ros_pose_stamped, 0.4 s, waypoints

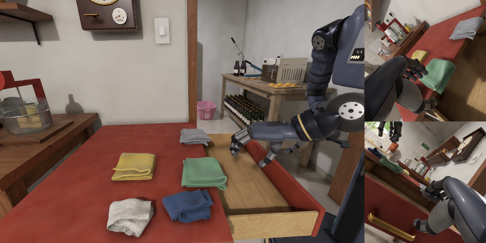R 280 -80 795, 76 4 -65, 65 4 76, 52, tips 15 13 124, 21 80 125, 4 80 125, -13 81 121, -27 83 110. L 534 160 912, 27 -19 -95, -78 54 -32, 55, tips 15 -12 124, 21 -82 125, 4 -82 125, -13 -82 122, -28 -85 109. Base. Camera 720 548 1161, -1 -94 -35, -100 2 -3
right_pose: {position: {x: 0.2805, y: -0.0796, z: 0.7953}, orientation: {x: 0.624, y: 0.661, z: 0.303, w: 0.287}}
right_gripper: {position: 0.0517}
right_thumb: {thumb_x: 0.0149, thumb_y: 0.0134, thumb_z: 0.1241}
right_index: {index_x: 0.0210, index_y: 0.0800, index_z: 0.1252}
right_middle: {middle_x: 0.0039, middle_y: 0.0802, middle_z: 0.1248}
right_ring: {ring_x: -0.0126, ring_y: 0.0806, ring_z: 0.1215}
right_little: {little_x: -0.0274, little_y: 0.0831, little_z: 0.1095}
left_pose: {position: {x: 0.5339, y: 0.1604, z: 0.9116}, orientation: {x: -0.457, y: 0.874, z: -0.146, w: 0.076}}
left_gripper: {position: 0.0548}
left_thumb: {thumb_x: 0.0147, thumb_y: -0.0119, thumb_z: 0.1243}
left_index: {index_x: 0.0212, index_y: -0.0817, index_z: 0.1254}
left_middle: {middle_x: 0.0040, middle_y: -0.0817, middle_z: 0.1251}
left_ring: {ring_x: -0.0127, ring_y: -0.0823, ring_z: 0.1218}
left_little: {little_x: -0.0276, little_y: -0.0848, little_z: 0.1094}
base: {forward: 0.0000, left: 0.0000, turn_left: 0.000}

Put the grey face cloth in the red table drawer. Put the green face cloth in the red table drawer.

right_pose: {position: {x: 0.3267, y: -0.1229, z: 0.8412}, orientation: {x: 0.626, y: 0.664, z: 0.297, w: 0.280}}
right_gripper: {position: 0.0608}
right_thumb: {thumb_x: 0.0149, thumb_y: 0.0084, thumb_z: 0.1242}
right_index: {index_x: 0.0210, index_y: 0.0856, index_z: 0.1252}
right_middle: {middle_x: 0.0039, middle_y: 0.0853, middle_z: 0.1248}
right_ring: {ring_x: -0.0127, ring_y: 0.0857, ring_z: 0.1215}
right_little: {little_x: -0.0274, little_y: 0.0884, little_z: 0.1092}
left_pose: {position: {x: 0.5192, y: 0.1349, z: 0.8925}, orientation: {x: -0.542, y: 0.793, z: -0.230, w: 0.159}}
left_gripper: {position: 0.0599}
left_thumb: {thumb_x: 0.0147, thumb_y: -0.0079, thumb_z: 0.1243}
left_index: {index_x: 0.0212, index_y: -0.0856, index_z: 0.1253}
left_middle: {middle_x: 0.0040, middle_y: -0.0857, middle_z: 0.1251}
left_ring: {ring_x: -0.0127, ring_y: -0.0861, ring_z: 0.1218}
left_little: {little_x: -0.0279, little_y: -0.0879, little_z: 0.1094}
base: {forward: -0.0001, left: 0.0000, turn_left: 0.000}
